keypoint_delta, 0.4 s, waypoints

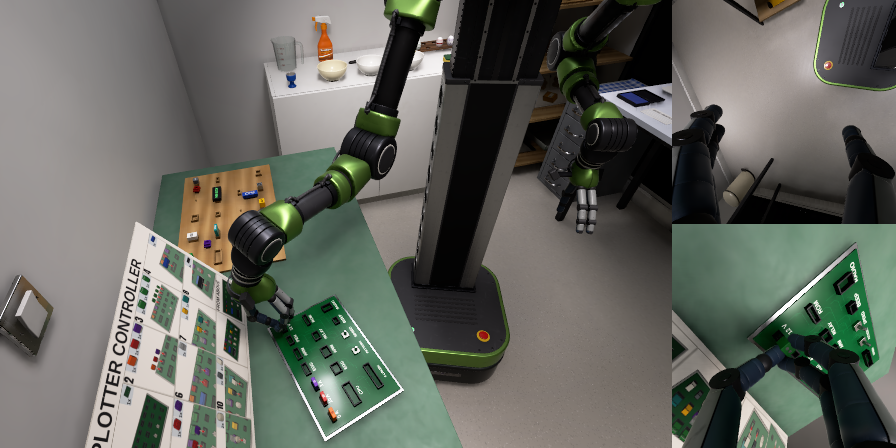R -151 699 439, 33 94 -11, 94 -33 -1, 0, tips 0 -7 144, 12 12 148, -12 -1 142. L 589 701 736, -5 93 -36, 12 37 92, 126, tips 0 75 145, 12 -74 147, -12 -74 147. Base. Camera 1594, -3 69 72, 100 4 0

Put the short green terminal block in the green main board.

R500504499501500500501500500t500518491i500471484m500492496 L501500500
